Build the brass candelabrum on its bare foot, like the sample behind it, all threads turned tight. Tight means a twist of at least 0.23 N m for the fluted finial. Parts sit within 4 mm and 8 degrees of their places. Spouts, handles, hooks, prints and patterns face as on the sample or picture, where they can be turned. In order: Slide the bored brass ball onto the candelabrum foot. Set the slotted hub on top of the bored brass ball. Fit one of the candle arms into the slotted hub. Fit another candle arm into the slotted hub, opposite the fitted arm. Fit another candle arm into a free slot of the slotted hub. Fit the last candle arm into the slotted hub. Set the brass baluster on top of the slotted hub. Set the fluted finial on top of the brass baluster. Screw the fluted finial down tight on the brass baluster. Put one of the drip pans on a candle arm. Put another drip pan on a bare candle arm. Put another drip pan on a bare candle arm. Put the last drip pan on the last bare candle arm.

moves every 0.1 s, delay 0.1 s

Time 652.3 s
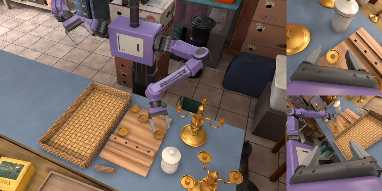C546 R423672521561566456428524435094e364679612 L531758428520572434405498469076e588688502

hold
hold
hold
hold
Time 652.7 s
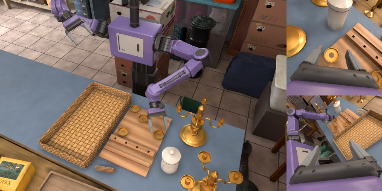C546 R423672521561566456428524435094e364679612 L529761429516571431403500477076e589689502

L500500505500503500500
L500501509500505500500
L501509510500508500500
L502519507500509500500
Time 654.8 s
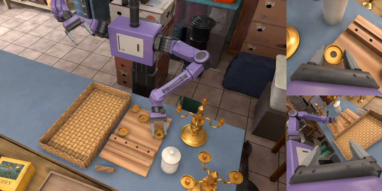C546 R423672520561566456428524435094e364679612 L530769428509571430401500488060e591693503

L512440489500497500500
L518436482500496500500
L525437475500494500500
L529439469500494500500
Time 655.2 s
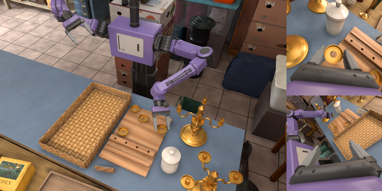C546 R423672521561566456428524435094e364679612 L534751424510571430401500485060e595690507

L533441467500493500500
L536443467499493500500
L541445471499492499500
L547448476499492499500
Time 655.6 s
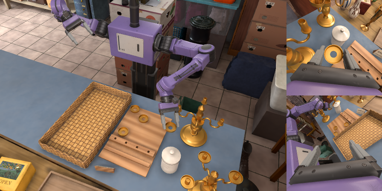C546 R423672521561566456428524435094e364679612 L544733414515571431403500478060e596687510

L555455485500491500500
L562463494500491500500
L567476506500491500500
L570486516500491500500
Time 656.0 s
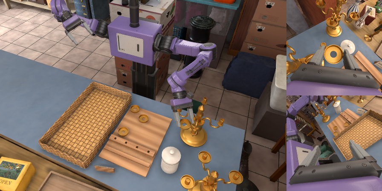C546 R423672521561565456428524435094e364679612 L561719410522571433405500469060e599686513

L566498524500492500500
L559504527500492500500
L547507524500494499500
L534507518
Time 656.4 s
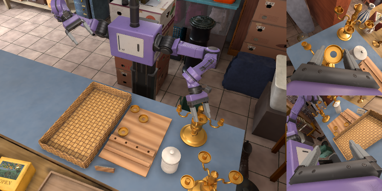C546 R423672521561566456428524435094e364679612 L582718416527571435408499461060e607697521

L520505511500497499500
L509503506
hold
hold
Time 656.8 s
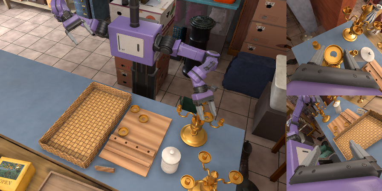C546 R423672521561566456428524435094e364679612 L588719420529571436409500458060e610707525

hold
L507499500
L515499500e503504505
L529499500
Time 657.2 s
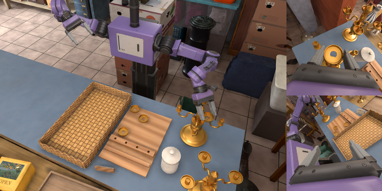C546 R423672521561566456428524435094e364679612 L590719420530571436409500458060e610708526

L540500500
L547500500
L546501500
L536505500e503509509
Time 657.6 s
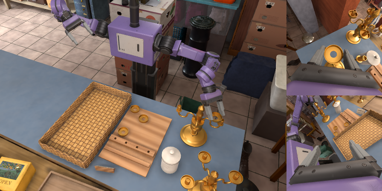C546 R423672521561566456428524435094e364679612 L603719420529571436409500458060e611712529

L523510500500500500500
L511513501
L504513501
L500509501
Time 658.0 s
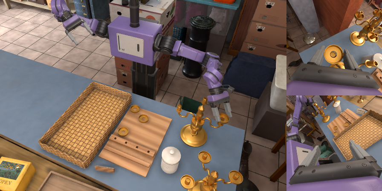C546 R423672521561566456428524435094e364679612 L608722420529571436409500458060e612714531

hold
hold
hold
L500500500
hold
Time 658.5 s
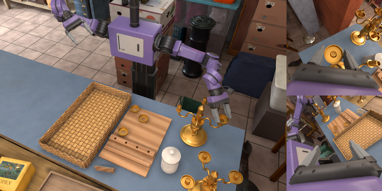C546 R423672521561566456428524435094e364679612 L608724420529571436409500458060e612715532

L500501500
L499507500
L499514501
L499517501
L499516501
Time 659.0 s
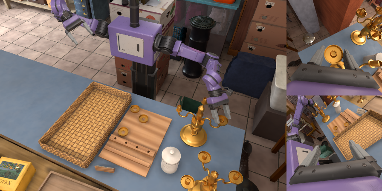C546 R423672521561566456428524435094e364679612 L608727420529571436409500458060e612716532

L499511500
hold
hold
hold
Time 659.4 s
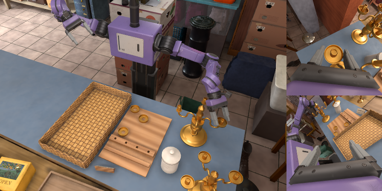C546 R423672521561566456428524435094e364679612 L608730420529571436409500458060e612717533

L500500501500500500515
hold
hold
hold
L500499500
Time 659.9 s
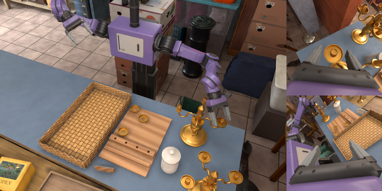C546 R423672521561566456428524435094e364679612 L608730420529571436409500458075e612717533

L498493504
L495485508
L488473512500501500500
L479464511500502500500
L465465498500505500500
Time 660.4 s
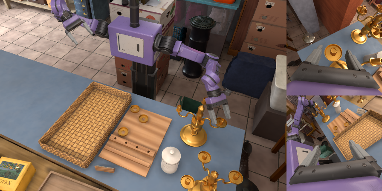C546 R423672521561566456428524435094e364679612 L607727422529571436409500458075e612717533

L452471482500508500500
L443482470501511500500
L437489467501512500500
L433499474500513500500
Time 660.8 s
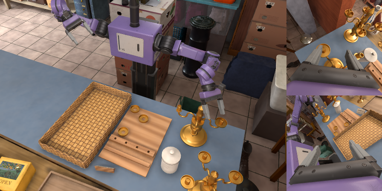C546 R423672521561566456428524435094e364679612 L594717419525571434406500465075e611709528

L430506484500513500500
L428514495499514501500
L429519503500514501500
L430525509500513501500
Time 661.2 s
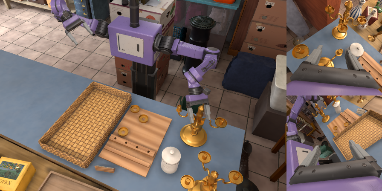C546 R423672521561566456428524435094e364679612 L573717412516571431402500478075e607697520

L431528513500513500500
L432530517500513500500
L434531519500513500500
L435532521500512501500
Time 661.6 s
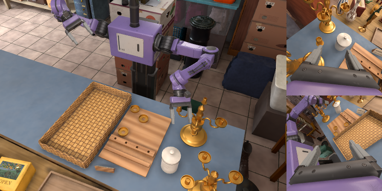C546 R423672521561566456428524435094e364679612 L552725415506571430400500491075e604694517

L436532522500512501500
L436531523500512501500
L436531523500512500500
L436531523500512500500
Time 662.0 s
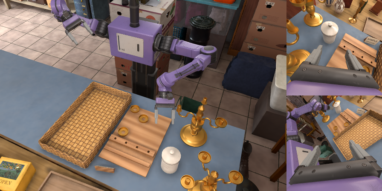C546 R423672521561566456428524435094e364679612 L529736422496571429400500506075e598689510

L436532523500512500500
L436532523500512501500
L436532523500513500500
L436531523501513500500
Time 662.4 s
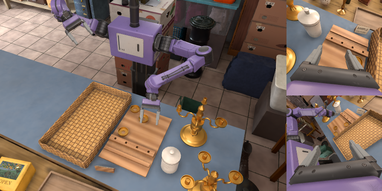C546 R423672521561566456428524435094e364679612 L512744428489570430401500516075e591687505

L437530522500512500500
L439529521500511501500
L444527520500510501500
L455522516500509501500
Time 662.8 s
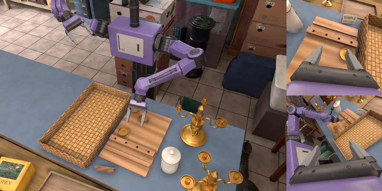C546 R423672521561566456428524435094e364679612 L492754435480571432404501529075e578685496

L468516512500507500500
L481509507
hold
L497501501
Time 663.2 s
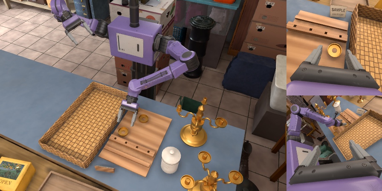C546 R423672521561566456428524435094e364679612 L480760439474571434407500537075e569687492

hold
hold
L499508496
L497516492
L495525487
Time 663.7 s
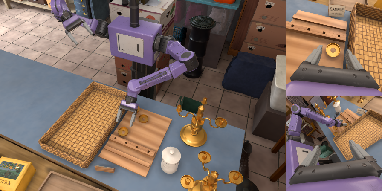C546 R423672521561566456428524435094e364679612 L479761439474571434407500537075e568687492

L493529484
L494527485
L495522488
hold
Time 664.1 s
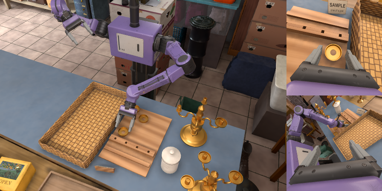C546 R423672521561566456428524435094e364679612 L477769435474571434407500537075e563691489

L499506497
hold
hold
hold
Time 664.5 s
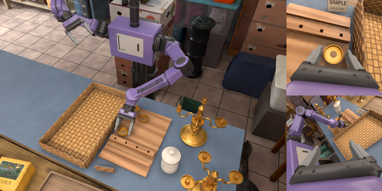C546 R423672521561566456428524435094e364679612 L476772433474571434407500537075e562693489

L500500500500500500460
L500500500500500500460
L500500500500500500460
L500500500500500500490
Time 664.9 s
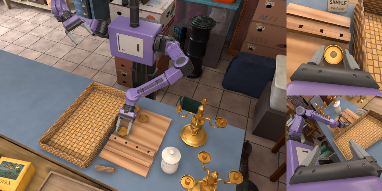C546 R423672521561566456428524435094e364679612 L476772433474571434407500537060e562693489

L500495500500500500490
L500487500500500500490
L503473499500499500500
L508458498500498500500
L519449495500495500500
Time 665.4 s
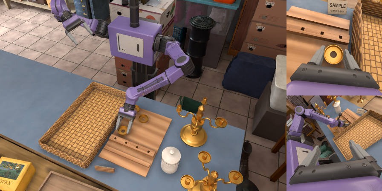C546 R423672520561566456428524435094e364679612 L477768433474571434407500537060e563692489

L533446491500492500500
L547451487500488500500
L557458483500485500500
L564463482500484500500
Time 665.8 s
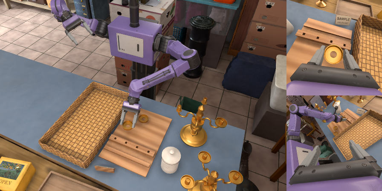C546 R423672521561565456428524435094e364679612 L487752430480570432404500529060e571685493

L566466481500483500500
L567467481500483500500e536502521
L568468481500482500500
L568467480500482500500
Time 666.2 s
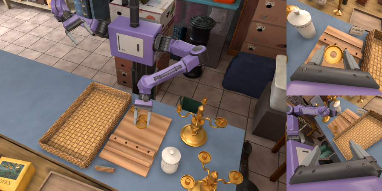C546 R423672521561566456428524435094e364679612 L507741424492571430401500512060e583683500

L569468480500482499500
L568468481500482499500
L568468481500482499500
L566468482500483500500
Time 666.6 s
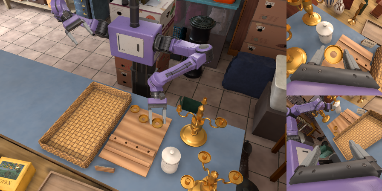C546 R423672521561566456428524435094e364679612 L528731418505571429400500493060e592684506

L563470483500484500500
L555474486500486500500
L543479489500489499500
L529486492500492499500
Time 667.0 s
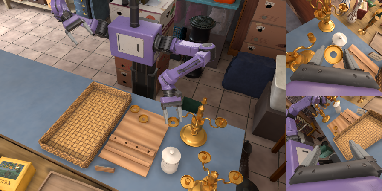C546 R423672521561566456428524435094e364679612 L547722414516571431403499477060e596685511

hold
L506497498
L502498499500499500500
L501499500
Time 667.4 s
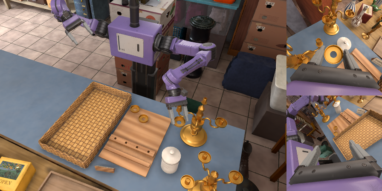C546 R423672521561566456428524435094e364679612 L552719412520571432404500472060e597685512

hold
hold
L506500498
L514500495
L527499490
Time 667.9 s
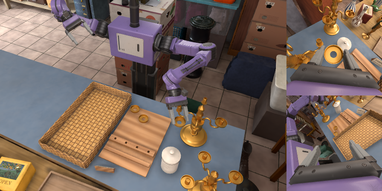C546 R423672521561566456428524435094e364679612 L552719412520571432404500472060e597685512

L537499486
L543500483
L542501483
L533505487
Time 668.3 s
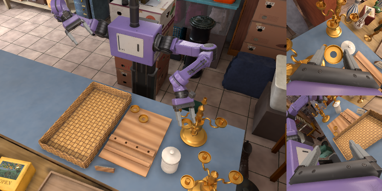C546 R423672521561566456428524435094e364679612 L562719408520571432404500472060e600687513

L521510493
L510513497
L504513500
L501509500
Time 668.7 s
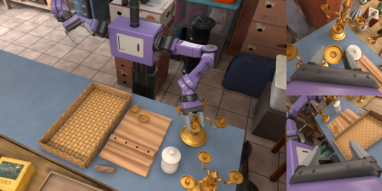C546 R423672521561566456428524435094e364679612 L571722405520571432404500471060e601690515

hold
hold
hold
hold
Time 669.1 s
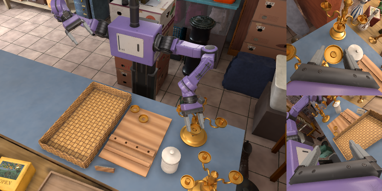C546 R423672521561566456428524435094e364679612 L571724405520571432404500472060e602691515

L500507501
L500514501
L500518501
L500517501
L500511501
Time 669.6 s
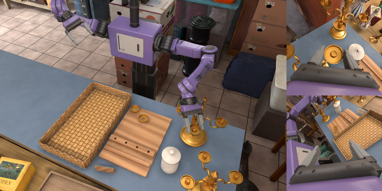C546 R423672521561566456428524435094e364679612 L571727405520571432404500472060e602692515

L500506501
hold
hold
hold
